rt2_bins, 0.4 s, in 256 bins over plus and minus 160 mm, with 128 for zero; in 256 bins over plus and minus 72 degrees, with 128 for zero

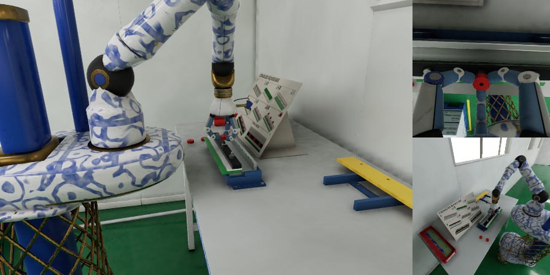R 383 169 88, 0 1 -100, -48 -88 -1, 23, tips 0 -21 131, 18 9 132, -16 9 132. Base. Camera 165 -772 406, 16 94 -30, 98 -18 -4

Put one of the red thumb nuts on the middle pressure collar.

0 128 128 121 128 128 128 241 128 128 128 128 128 128 128 128 128 128 128 128
